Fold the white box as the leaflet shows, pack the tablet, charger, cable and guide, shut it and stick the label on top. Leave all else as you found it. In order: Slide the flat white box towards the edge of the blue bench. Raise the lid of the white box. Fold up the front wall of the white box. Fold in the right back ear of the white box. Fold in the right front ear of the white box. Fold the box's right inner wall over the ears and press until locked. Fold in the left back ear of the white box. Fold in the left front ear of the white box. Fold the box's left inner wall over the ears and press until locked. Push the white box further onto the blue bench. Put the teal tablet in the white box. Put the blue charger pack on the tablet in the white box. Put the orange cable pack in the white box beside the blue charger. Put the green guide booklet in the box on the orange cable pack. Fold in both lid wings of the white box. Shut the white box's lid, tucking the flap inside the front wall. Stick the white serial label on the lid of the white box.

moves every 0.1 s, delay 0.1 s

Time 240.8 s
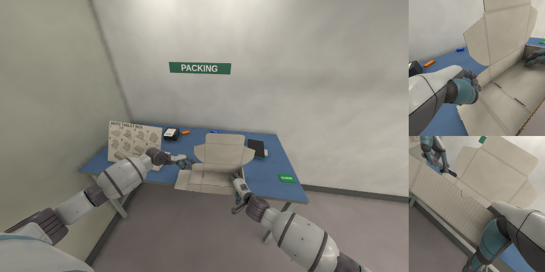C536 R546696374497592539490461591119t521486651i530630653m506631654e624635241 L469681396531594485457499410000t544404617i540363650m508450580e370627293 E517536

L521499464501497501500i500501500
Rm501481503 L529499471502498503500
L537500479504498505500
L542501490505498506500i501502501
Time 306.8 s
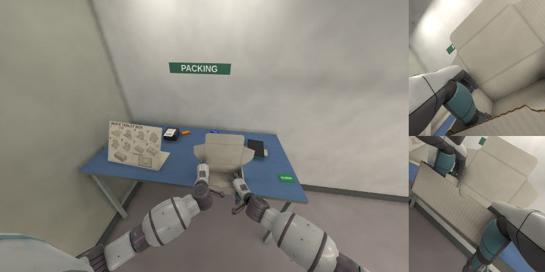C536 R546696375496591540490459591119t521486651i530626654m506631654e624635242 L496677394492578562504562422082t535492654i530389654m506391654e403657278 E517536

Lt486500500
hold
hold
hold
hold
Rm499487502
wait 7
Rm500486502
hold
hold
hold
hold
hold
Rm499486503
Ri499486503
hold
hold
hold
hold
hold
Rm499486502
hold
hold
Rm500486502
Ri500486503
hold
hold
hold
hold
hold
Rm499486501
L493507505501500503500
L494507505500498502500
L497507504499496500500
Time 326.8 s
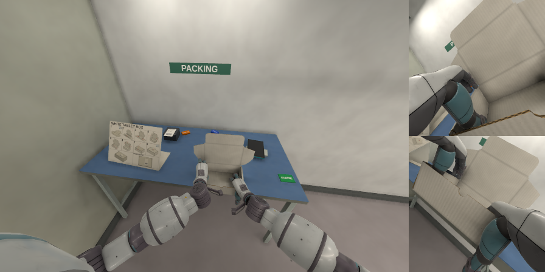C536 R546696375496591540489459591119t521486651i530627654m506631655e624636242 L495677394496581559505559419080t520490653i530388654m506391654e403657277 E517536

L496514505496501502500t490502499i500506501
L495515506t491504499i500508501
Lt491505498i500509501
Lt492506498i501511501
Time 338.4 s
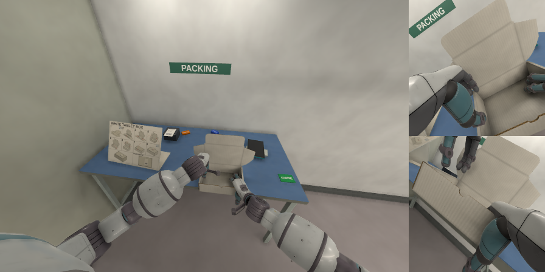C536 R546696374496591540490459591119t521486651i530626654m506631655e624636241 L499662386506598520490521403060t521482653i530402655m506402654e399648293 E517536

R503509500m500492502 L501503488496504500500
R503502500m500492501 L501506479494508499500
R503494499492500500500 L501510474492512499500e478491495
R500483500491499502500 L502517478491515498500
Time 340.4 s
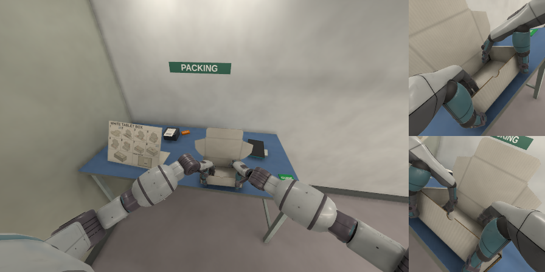C536 R545681388486597522487476596119t522487652i530629653m506630654e629618261 L505684387513599496450503414061t522483653i530402655m506402654e393641298 E517536

R500473493e510487500 L498473494
R501463493e512481501 L497461495
R505457495499501499500e513478502 L494456497500499501500
R514457497498504498500e514477503 L486457499502495502500
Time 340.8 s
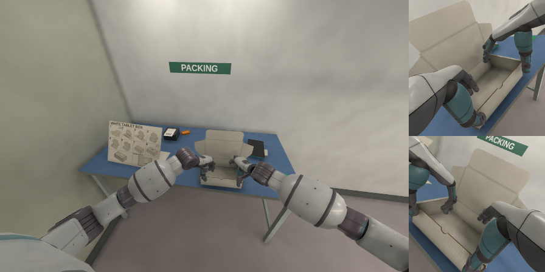C536 R546668386487596523487476596119t521486652i530629653m506630654e632613262 L504670386513599496450504413060t521482653i530402655m506402654e390638300 E517536

R523465496496506496500 L477462501504492503500
R533470495494508495500 L468465502507489504500
R537472495494509494500 L464468503508488505500
R532480495495508495500 L469476502507489505500
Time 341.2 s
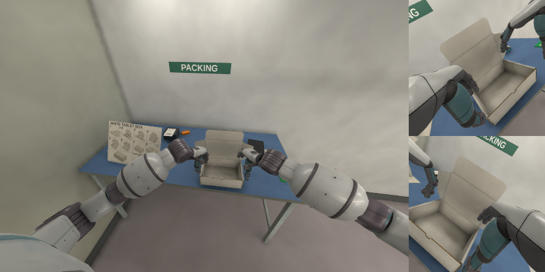C536 R558652384494598518496482598119t521486652i530629653m506630654e638603261 L492653387509599506462509408060t521482653i530402655m506402654e384633301 E517536

R521488497496506496500 L477484502505492504500
R511494500 L488493501502495502500
L496499501
L500501501500500501500
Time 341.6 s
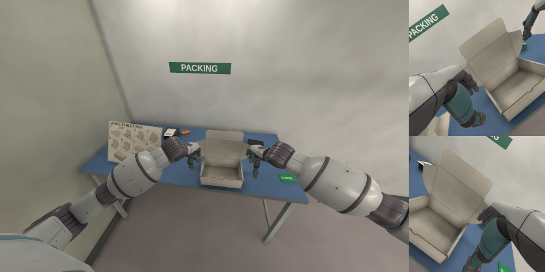C536 R566647383500599514502486599119t521486652i530629653m506630654e641598261 L484647388504599513471513405060t521482653i530402655m506402654e379631299 E517536

R500501500
hold
hold
R500500499 L500500499
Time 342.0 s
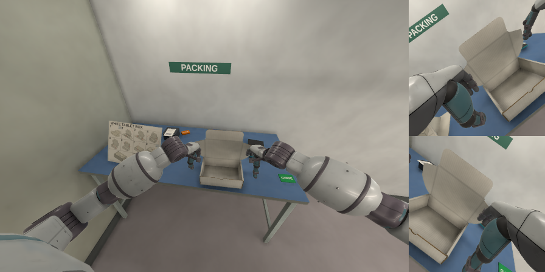C536 R566647383500599514502486599119t521486652i530629653m506630654e641598261 L484647388504599513471513405060t521482653i530402655m506402654e379631300 E517536

R500499499 L499499498
hold
hold
hold
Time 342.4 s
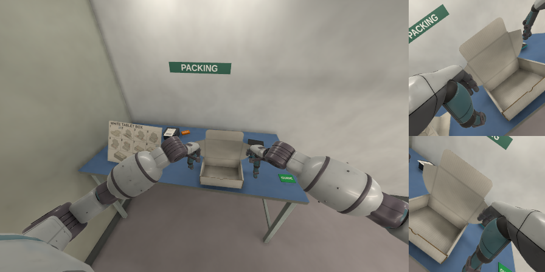C536 R566647382500599514502486599119t521486652i530629653m506630654e642598261 L484646387503599513471513405060t521482653i530402655m506402654e379631299 E517536

hold
hold
hold
L500500500
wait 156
Rt500499500i500503500m500501500
Rt500491496i500512495m500507497
Rt499481490i500519489m500512492
Rt502476484i500522484m500523484
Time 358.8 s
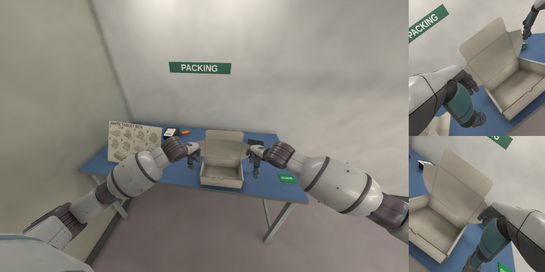C536 R566647382500599514502486599119t521483651i530634652m506632654e642598261 L484646387503599513471513405060t521482653i530402655m506402654e379631299 E517536

Rt501480484i500519483m500523481
Rt502488488i500511488m500515486
Rt498495493i500506493m500508492
Rt499498497
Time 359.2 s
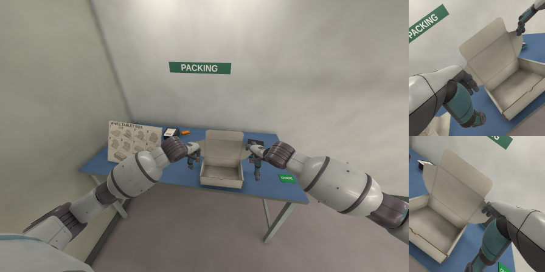C536 R566647382500599514502486599119t523457633i530657633m506657634e642598261 L484646387503599513471513405060t521482653i530402655m506402654e379631299 E517536

Rt499500500i500501500m500501500
R505500499500499500500t500504503i500496504m500496504
R513500499500497500500t500507508i500492508m500492508e508491493
R526500497499493499500t500510509i500490509m500490509
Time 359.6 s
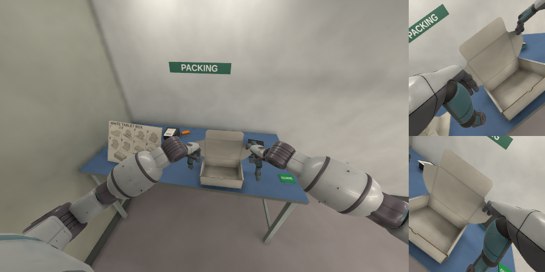C536 R566647382500599514501486599119t521457631i530659632m506659633e642598260 L484647387503599513471513405060t521482653i530402655m506402654e379631299 E517536

R539500495499489499500t500511508i500489509m500489509
R548500494499486500500t500506505i500498501m500499500
R552499494498485500500t500509505i500494502m500498499
R554499494498484500500t500496498i500498502m500498502
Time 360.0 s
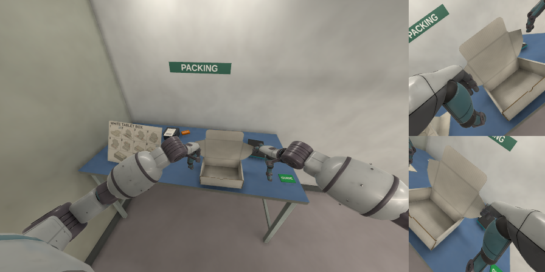C536 R581647380500599512486488598119t521469641i530647642m506648642e649591252 L484647387504599513471513405060t521482653i530402655m506402654e379631299 E517536

R554499495499484500500t500498499e515476479
R554500494498485500500t500498498i500499502
R553499495498485500500t500502501m500498502
R552503495498485500500t500504502i500495502m500497501
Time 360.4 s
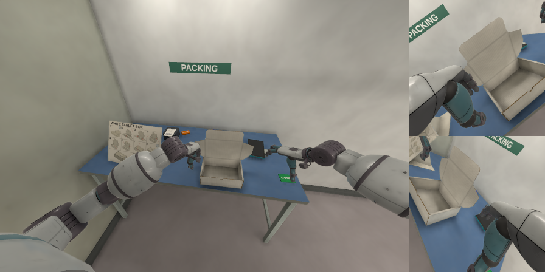C536 R604647378498599510463490593119t522469642i530645644m506646644e656581243 L484647388504599513471513405060t521482653i530402655m506402654e379631299 E517536

R551504497498485499500t500514506i500489504m500493502
R544512502498484499500t500503501i500499500m500499500
R534525509498484499500t500506502i500498501m500499501
R527536515498484499500t500493497i500507498m500504500
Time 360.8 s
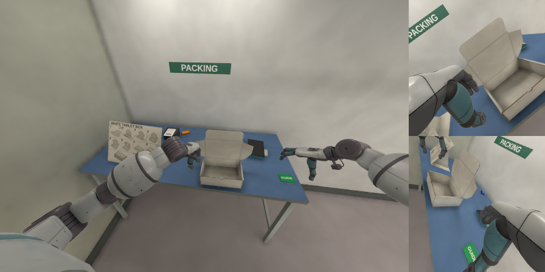C536 R625649376497600507443493582119t522478646i530637647m506641646e656582242 L484647388503599513471514405060t521482653i530402655m506402654e379631300 E517536

R523540520499485498500e477519540
R519543521499485498500m500502499e472518545
R517539520499486498500e468516548
R513531515498490498500e471512540
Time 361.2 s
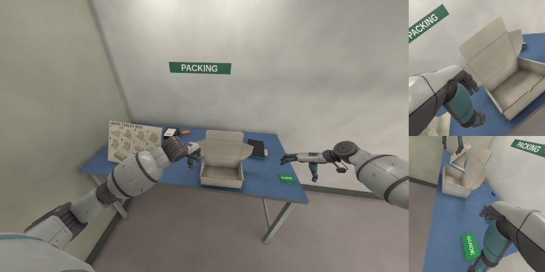C536 R636666383496600504426494566119t522472643i530644645m506645646e646591258 L484647388503599513471513405060t521482653i530402655m506402654e379631299 E517536

R508519510499494498500e480505527
R504509504
R502503501500499498500
hold
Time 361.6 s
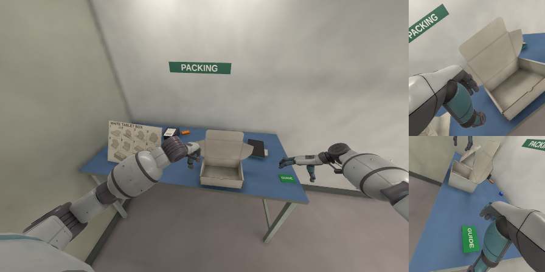C536 R640675387496600502419496558119t522472643i530644645m506645645e637594270 L484647387503599513471513405060t521482653i530402655m506402654e379631299 E517536

hold
R500500500500500500500
hold
B501500501
